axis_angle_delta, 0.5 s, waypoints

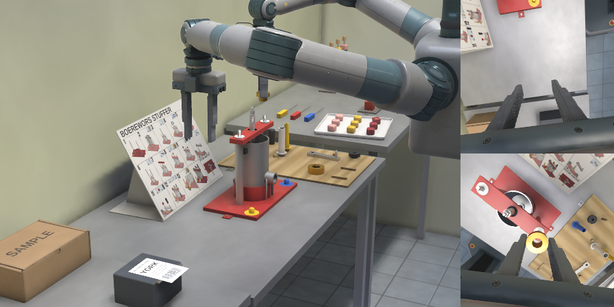R 626 -102 316, -1 0 -100, 48 -88 0, 41. L 598 370 314, 0 0 -100, -100 3 0, 57. Camera -261 1982 884, 41 -85 -32, -90 -43 0

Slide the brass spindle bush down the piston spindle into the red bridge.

right position: 0.0 8.2 2.1; rotation: -0.26 0.17 -0.95 0.5; gripper: 3.1
left position: 0.0 0.0 0.0; rotation: 0.53 -0.12 -0.84 0.7
